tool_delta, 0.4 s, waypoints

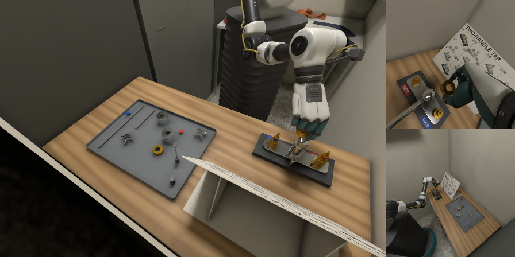R 304 396 319, 12 99 -1, -8 0 -100, 23, tips 15 19 124, 15 71 125, 6 45 62, -10 43 55, -22 42 51. Base. Camera 589, -3 76 65, 100 4 0

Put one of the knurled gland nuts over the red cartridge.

R578513533503500473485t501512498i501488498m500499501r500499500l500500500 B500500500
